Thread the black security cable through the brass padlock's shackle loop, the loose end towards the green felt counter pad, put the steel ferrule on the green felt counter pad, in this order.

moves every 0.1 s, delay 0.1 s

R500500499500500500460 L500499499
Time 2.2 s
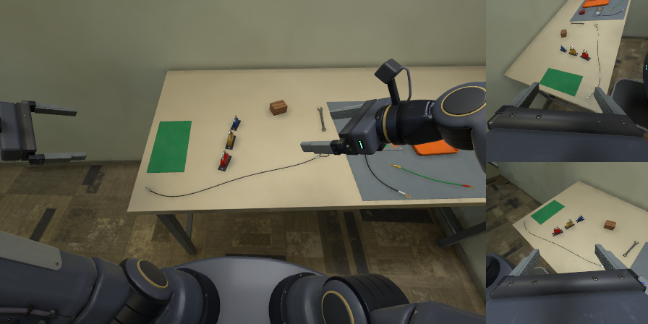C555 R541589335444565552566497575110e581539228 L404599342565559548538530412110e418536263

R494503499500499499460
R484509499499497498460
R471515499498494497500
R460521499498492496500 L501500500
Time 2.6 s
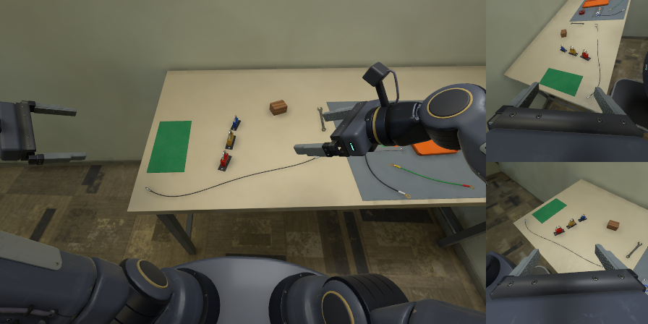C555 R534593335444567548563497578098e582538232 L404599342565559548538530412110e417536263

R455524498498492496460
R454525498498492496460
R454525498498491495464
R454524498498491495500
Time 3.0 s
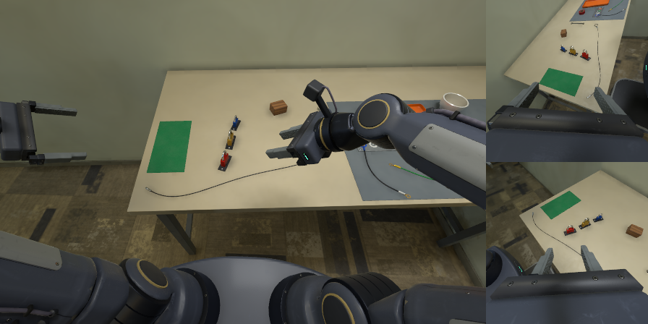C555 R515604335443573538552495585040e581535246 L404599342565559548538530412110e418536263

R454524498498491496500
R454525498498491496500
R454524498499491496500
R453524498499491495500
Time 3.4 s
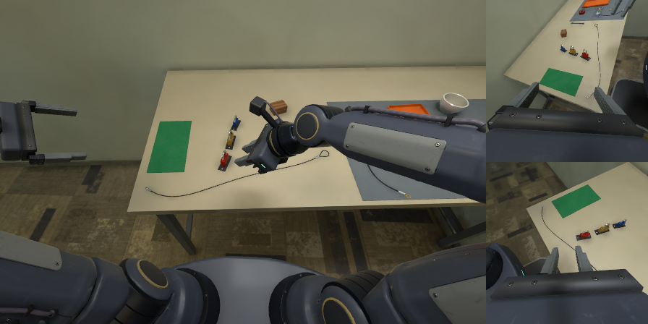C555 R494615334444578529540495592033e576534267 L404599342565559548538530412110e418536263

R453525498498492495500
R456524498498492496500
R456524498498491496500
R456524499498491496500
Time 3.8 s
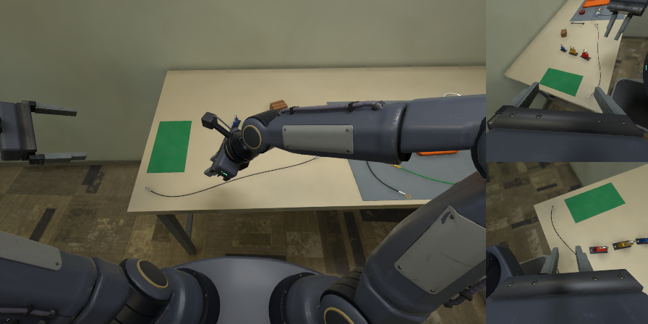C555 R474626334446582519527496596033e561536286 L404599342565559548538530412110e418536263

R456526499498492495500
R458527498498492495500
R459528498498491496500
R460530499498491496500
